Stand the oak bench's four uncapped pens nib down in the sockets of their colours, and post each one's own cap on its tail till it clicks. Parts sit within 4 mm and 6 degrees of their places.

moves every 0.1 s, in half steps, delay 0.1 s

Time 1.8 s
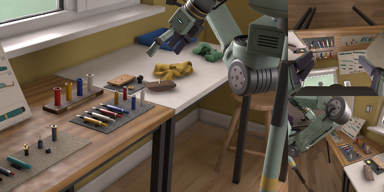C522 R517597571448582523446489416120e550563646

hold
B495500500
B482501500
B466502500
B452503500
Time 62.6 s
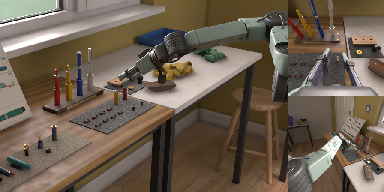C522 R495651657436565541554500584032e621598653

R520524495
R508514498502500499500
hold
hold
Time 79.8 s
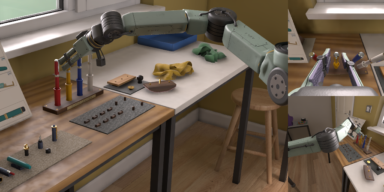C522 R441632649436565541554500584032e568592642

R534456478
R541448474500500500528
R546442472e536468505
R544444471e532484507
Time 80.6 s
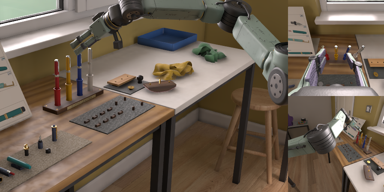C522 R455614640436565541554500584060e578585644

hold
R500500500
hold
hold
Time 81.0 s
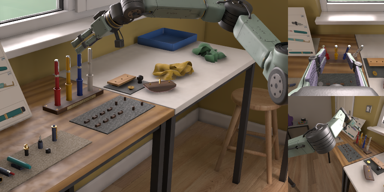C522 R455613640436565541554500584060e579584644

hold
hold
hold
hold
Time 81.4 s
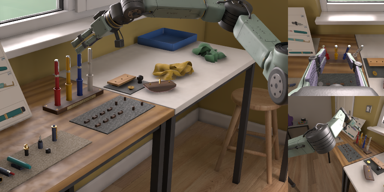C522 R455613640436565541554500584060e579584644

done
